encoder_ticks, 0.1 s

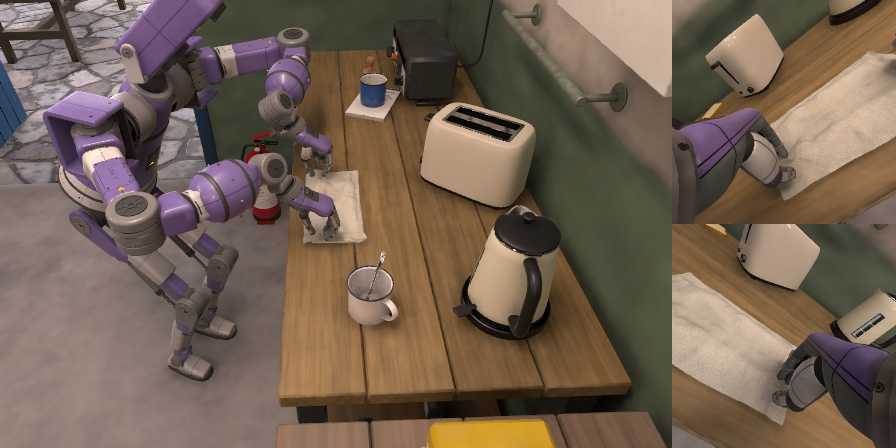R joints 118 45 -89 109 59 -63 50, 570 -99 887, 0 0 -100, 94 35 0, 17, tips 15 31 124, 21 62 125, 4 63 125, -13 63 122. L joints 128 44 -101 128 54 -91 105, 485 126 888, -1 -1 -100, -95 -32 1, 7, tips 15 -31 124, 15 -62 125, 6 -43 74, -10 -40 66. Torso joints 340. Camera 905 -933 1691, -25 71 -66, 95 32 -2
3395,2563,1035,3284,2720,1332,2616,17,15,31,124,21,62,125,4,63,125,-13,63,122,3507,2550,904,3508,2663,1013,3242,7,15,-31,124,15,-62,125,6,-43,74,-10,-40,66,340

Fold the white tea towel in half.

3394,2569,1036,3292,2719,1330,2619,17,15,31,124,21,62,125,4,63,125,-13,64,121,3504,2548,904,3515,2662,1006,3251,7,15,-31,124,15,-62,125,6,-44,74,-10,-40,65,340
